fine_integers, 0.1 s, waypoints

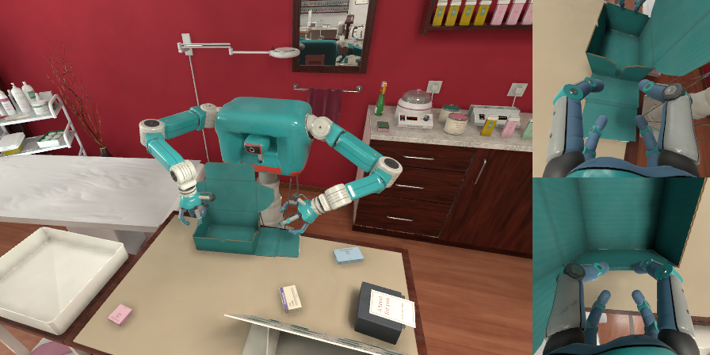R 507 -122 103, 0 2 -100, 82 -57 -1, 50, tips 0 -31 123, 31 0 123, 0 32 123, -32 0 123. L 441 227 126, 9 -78 -61, -43 -59 69, 66, tips 0 40 123, 40 0 123, 0 -39 123, -39 0 123. Base. Camera 1163 422 817, -78 -29 -56, -32 95 -4
50666,-12170,10266,-27630,-14514,-154,4997,0,-3137,12274,3120,0,12297,0,3200,12332,-3179,0,12281,44128,22651,12591,22095,-4466,3407,6577,0,3996,12333,3953,0,12332,0,-3921,12294,-3910,0,12344,0,0,0

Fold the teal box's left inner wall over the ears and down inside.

50674,-12227,9266,-27697,-14529,200,5083,0,-3131,12253,5310,0,12658,0,3221,12276,-3220,0,12267,43856,24696,11337,23624,-6722,3819,6496,0,4015,12309,3985,0,12336,0,-3955,12329,-3943,0,12348,-59,1,4
